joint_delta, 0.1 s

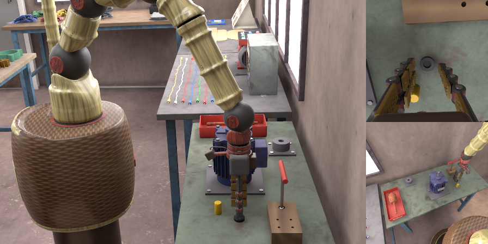R joints 40 30 38 83 0 29 -25, 474 -366 48, 0 0 -100, -26 -97 0, 43. Torso joints 258. Base. Camera 153 -1464 796, 14 91 -39, 98 -18 -5

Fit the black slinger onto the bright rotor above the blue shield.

R501518505491500486499500 B500500500
